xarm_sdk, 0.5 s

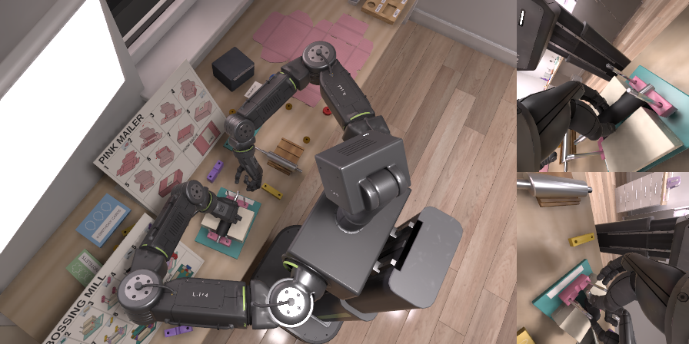R 355 -39 117, 14 59 -79, -94 -16 -29, 28, tips 13 19 105, 20 59 105, 5 60 105, -8 33 56, -18 33 50. L 345 62 73, 4 -22 -97, 98 18 0, 23, tips 13 -20 104, 19 -55 105, 7 -56 105, -9 -36 47, -18 -35 43. Base. Camera 121 287 1178, 19 -33 -92, -84 -54 2
right.set_servo_cartesian([354.6, -38.7, 117.2, -159.9, 32.6, -69.2])
right.set_gripper_position(290)
right.move_thumb(12.9, 19.4, 104.8)
right.move_index(19.8, 59.4, 105.5)
right.move_middle(5.5, 59.6, 105.2)
right.move_ring(-8.1, 33.5, 56.0)
right.move_little(-18.2, 33.1, 50.2)
left.set_servo_cartesian([344.8, 62.3, 72.9, -180.0, 13.0, 100.4])
left.set_gripper_position(243)
left.move_thumb(12.6, -19.7, 104.3)
left.move_index(19.4, -55.3, 105.4)
left.move_middle(6.7, -55.6, 105.1)
left.move_ring(-8.7, -36.0, 47.0)
left.move_little(-18.4, -34.9, 42.6)
base.move(0.0, 0.0, 0.0)

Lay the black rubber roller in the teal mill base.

right.set_servo_cartesian([357.4, -23.7, 99.7, -159.3, 33.0, -68.9])
right.move_thumb(13.0, 19.2, 104.8)
right.move_index(20.0, 59.8, 104.7)
right.move_middle(5.5, 59.3, 105.4)
right.move_ring(-8.1, 33.5, 56.2)
right.move_little(-18.1, 33.2, 50.2)
left.set_servo_cartesian([344.7, 62.5, 73.3, -180.0, 13.0, 100.5])
left.set_gripper_position(91)
left.move_thumb(15.5, -46.8, 94.3)
left.move_index(17.9, -41.0, 101.4)
left.move_middle(5.3, -42.7, 99.3)
left.move_ring(-9.0, -35.4, 46.7)
left.move_little(-18.0, -34.9, 42.5)
base.move(0.1, 0.1, 0.0)
